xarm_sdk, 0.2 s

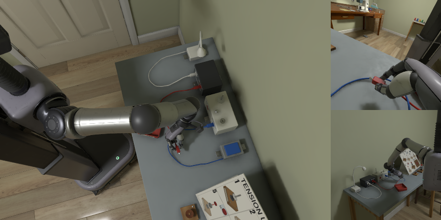R 305 -439 49, -25 -51 -82, -90 43 0, 3, tips 13 28 104, 14 49 105, 6 37 53, -8 35 48. Base. Camera 166 -579 1154, 19 25 -95, 71 -70 -4
arm.set_servo_cartesian([305.1, -438.5, 49.4, -179.8, -34.7, -115.8])
arm.set_gripper_position(27)
arm.move_thumb(13.4, 27.7, 104.4)
arm.move_index(14.3, 48.5, 105.5)
arm.move_middle(5.7, 37.2, 53.5)
arm.move_ring(-8.2, 34.9, 48.0)
base.move(0.0, 0.0, 0.0)

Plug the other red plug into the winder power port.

arm.set_servo_cartesian([337.4, -425.0, 85.7, -179.8, -35.1, -99.3])
arm.set_gripper_position(0)
arm.move_thumb(13.9, 37.5, 100.9)
arm.move_index(15.4, 38.7, 102.1)
arm.move_middle(5.7, 37.3, 53.5)
arm.move_ring(-8.2, 35.9, 47.1)
